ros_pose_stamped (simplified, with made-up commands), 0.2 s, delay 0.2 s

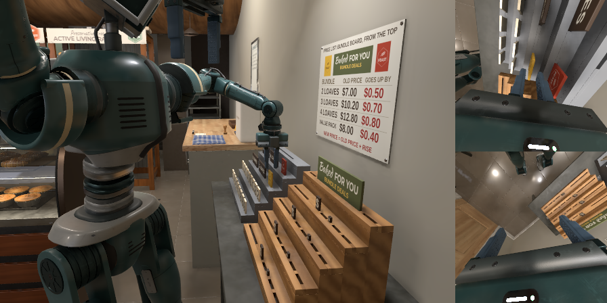R 301 -81 1343, 0 0 -100, 0 100 0, 110. L 272 490 1001, 0 0 -100, 87 50 0, 22. Base. Camera 571 -542 1288, -41 89 -22, 91 42 0
right_pose: {position: {x: 0.3009, y: -0.0809, z: 1.3428}, orientation: {x: 0.000, y: -1.000, z: -0.001, w: 0.000}}
right_gripper: {position: 0.1100}
left_pose: {position: {x: 0.2716, y: 0.4897, z: 1.0007}, orientation: {x: 0.500, y: 0.866, z: -0.001, w: 0.002}}
left_gripper: {position: 0.0223}
base: {forward: 0.0000, left: 0.0000, turn_left: 0.000}

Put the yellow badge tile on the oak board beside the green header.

right_pose: {position: {x: 0.3011, y: -0.0811, z: 1.3428}, orientation: {x: 0.000, y: -1.000, z: -0.001, w: 0.000}}
left_pose: {position: {x: 0.2715, y: 0.4905, z: 0.9940}, orientation: {x: 0.500, y: 0.866, z: 0.000, w: 0.003}}
